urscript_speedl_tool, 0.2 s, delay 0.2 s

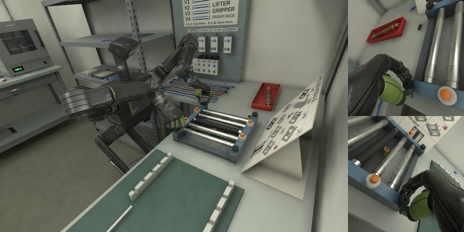R -40 482 670, 0 100 0, 83 0 -56, 18, tips 15 29 124, 24 61 126, 6 63 125, -10 40 63, -21 39 57. L 119 479 893, 0 100 1, -100 0 -9, 19, tips 17 -29 124, 23 -62 125, 6 -63 125, -10 -40 63, -21 -39 57. Base. Camera 552, -6 52 85, 99 11 0

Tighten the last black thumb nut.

speedl(in_tool([-0.001, 0.003, 0.003, -0.02, -0.02, 2.07]), a=5) # right
rq_move(246) # right
set_thumb([0.000, 0.000, 0.000]) # right
set_index([0.000, 0.000, 0.000]) # right
set_middle([0.000, 0.000, 0.000]) # right
set_ring([0.000, 0.000, -0.009]) # right
set_little([-0.002, -0.002, -0.005]) # right
speedl(in_tool([-0.003, 0.000, 0.005, 0.03, 0.01, 1.66]), a=5) # left
rq_move(244) # left
set_thumb([0.000, 0.000, 0.000]) # left
set_index([0.000, 0.000, 0.000]) # left
set_middle([0.000, 0.000, 0.000]) # left
set_ring([0.000, 0.000, -0.011]) # left
set_little([-0.001, -0.001, -0.006]) # left
set_base([0.000, 0.000, 0.00])
